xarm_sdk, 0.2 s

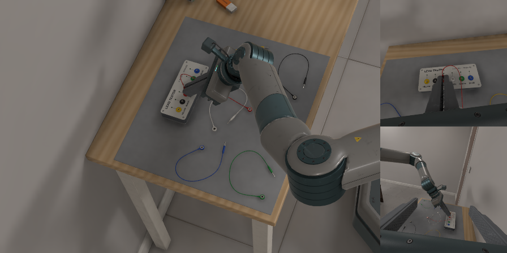R 700 -151 335, 4 97 -23, 100 -4 0, 128. L 777 166 59, 64 -7 -77, -10 -99 0, 4. Camera 459 905 1409, 19 -42 -89, -97 -23 -10
right.set_servo_cartesian([700.3, -150.8, 334.8, 179.8, -76.5, 88.1])
right.set_gripper_position(850)
left.set_servo_cartesian([777.2, 165.8, 59.0, 179.8, -39.9, -5.9])
left.set_gripper_position(25)

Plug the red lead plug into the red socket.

right.set_servo_cartesian([700.4, -150.7, 334.7, 179.5, -76.5, 88.3])
left.set_servo_cartesian([776.9, 165.9, 55.8, 179.8, -39.8, -5.8])
left.set_gripper_position(0)
